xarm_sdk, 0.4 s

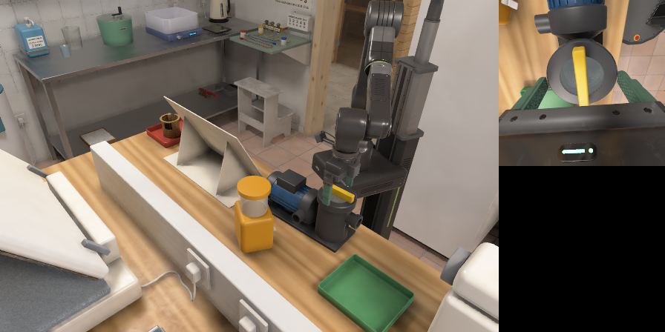R 362 330 174, 0 0 -100, -91 -42 0, 110. Base. Camera 918 1028 854, -30 -76 -57, -93 37 0
arm.set_servo_cartesian([362.5, 330.4, 174.4, 179.7, 0.0, -65.2])
arm.set_gripper_position(849)
base.move(0.0, 0.0, 0.0)

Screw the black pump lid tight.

arm.set_servo_cartesian([362.3, 330.9, 175.1, 179.9, 0.2, -65.1])
arm.set_gripper_position(540)
base.move(-0.2, 0.2, 0.0)
